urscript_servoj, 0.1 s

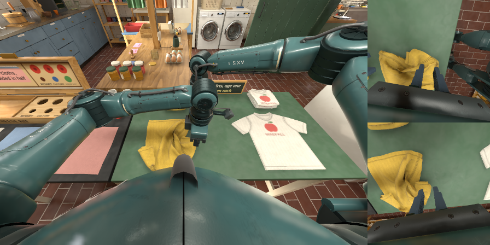R joints 102 17 -112 83 -73 75 54, 488 -56 167, -6 0 -100, 12 -99 0, 24. L joints 73 7 -81 103 74 -101 -4, 353 -48 158, 1 1 -100, -99 13 -1, 24. Torso joints 448. Base. Head 0 50. Camera 106 0 552, 64 0 -77, 0 -100 0
servoj([1.7746, 0.2937, -1.9591, 1.4484, -1.2720, 1.3079, 0.9468]) # right
rq_move(200) # right
servoj([1.2787, 0.1198, -1.4097, 1.7964, 1.2990, -1.7626, -0.0772]) # left
rq_move(200) # left
set_torso([0.448])
set_base([0.000, 0.000, 0.0000])
set_head([-0.0008, 0.8721])

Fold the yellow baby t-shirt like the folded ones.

servoj([1.7657, 0.2832, -1.9557, 1.3877, -1.2406, 1.3281, 0.9890]) # right
servoj([1.3085, 0.0738, -1.4166, 1.7415, 1.3316, -1.7473, -0.0846]) # left
